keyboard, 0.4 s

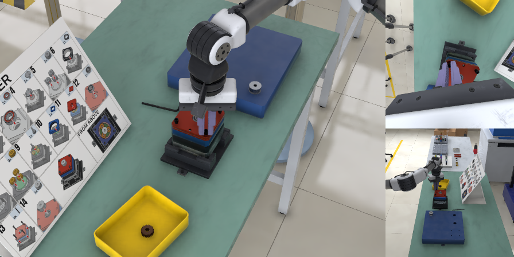R 33 904 840, 0 100 -1, -100 0 -2, 8. Camera 1024, 0 73 68, 100 -1 0

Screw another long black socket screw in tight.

> e25 z15
